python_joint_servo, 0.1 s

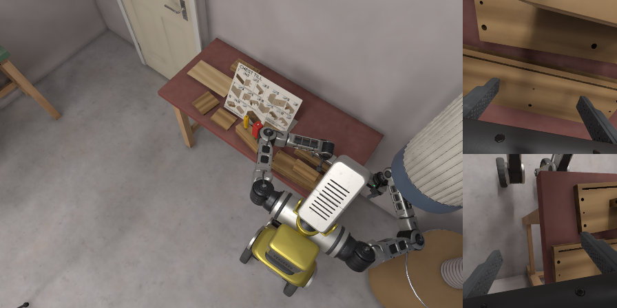R joints 62 38 -60 92 91 -100 43, 425 -144 103, -26 28 -92, -9 95 31, 110. L joints 78 31 -88 100 70 -81 -114, 472 85 77, 19 -5 -98, 8 100 -4, 110. Torso joints 398. Base. Camera -346 71 1580, 34 26 -90, 58 -81 -2
right.servo_j([1.079, 0.670, -1.047, 1.613, 1.592, -1.740, 0.746])
right.gripper.move(0.110)
left.servo_j([1.363, 0.538, -1.537, 1.741, 1.217, -1.412, -1.994])
left.gripper.move(0.110)
torso.move(0.398)
base.move(0.000, 0.000, 0.000)

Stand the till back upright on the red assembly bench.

right.servo_j([1.094, 0.622, -1.051, 1.556, 1.576, -1.748, 0.389])
left.servo_j([1.353, 0.570, -1.514, 1.682, 1.295, -1.404, -2.087])
